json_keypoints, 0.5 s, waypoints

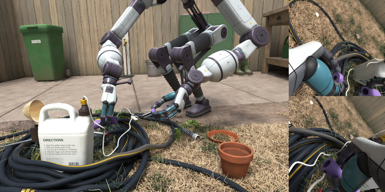R 765 182 163, 20 -10 -98, 56 83 3, 27, tips 20 33 152, 28 81 154, 6 81 154. L 583 320 203, 72 -58 -38, -42 -80 43, 25, tips 22 -35 153, 30 -80 154, 6 -81 154. Camera 1160 1026 494, -57 -79 -23, -80 60 -4
{"right": {"points": [741.3, 193.7, 279.9, 751.7, 162.2, 162.2, 778.2, 201.5, 163.5], "thumb": [20.4, 33.4, 152.4], "index": [28.3, 81.2, 154.3], "middle": [6.0, 81.4, 154.2]}, "left": {"points": [495.9, 389.3, 248.1, 573.3, 301.9, 212.2, 592.2, 338.2, 192.9], "thumb": [21.9, -35.1, 152.6], "index": [30.0, -80.3, 154.0], "middle": [5.5, -81.3, 154.3]}}

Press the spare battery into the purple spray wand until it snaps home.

{"right": {"points": [741.4, 193.5, 280.8, 755.9, 168.7, 163.2, 773.9, 195.6, 164.2], "thumb": [21.4, 79.3, 132.5], "index": [28.7, 48.2, 139.9], "middle": [6.5, 66.5, 148.0]}, "left": {"points": [564.1, 344.8, 217.1, 650.5, 262.4, 197.9, 664.1, 285.8, 183.2], "thumb": [27.0, -79.6, 132.7], "index": [29.1, -51.2, 141.9], "middle": [6.7, -64.2, 147.3]}}
